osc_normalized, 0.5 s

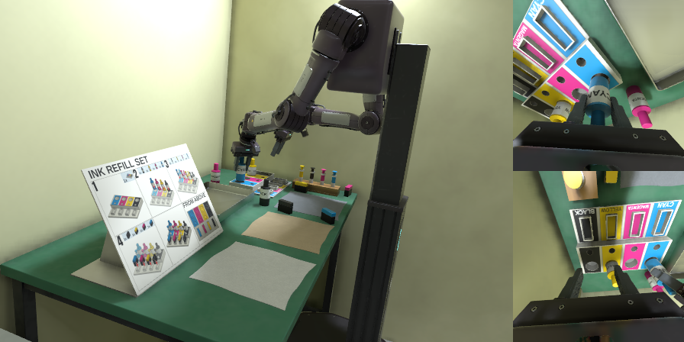R 438 -262 151, 34 4 -94, -9 100 0, 55. L 518 -84 95, 26 -22 -94, 64 77 0, 40. Base. Camera -248 1350 499, 42 -87 -25, -89 -45 9

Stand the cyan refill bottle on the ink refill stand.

[0.000, 0.000, 0.000, 0.000, 0.000, 0.000, -0.01, -0.004, 0.020, -0.022, 0.000, 0.000, 0.000, 0.39, 0.000, 0.000, 0.000]
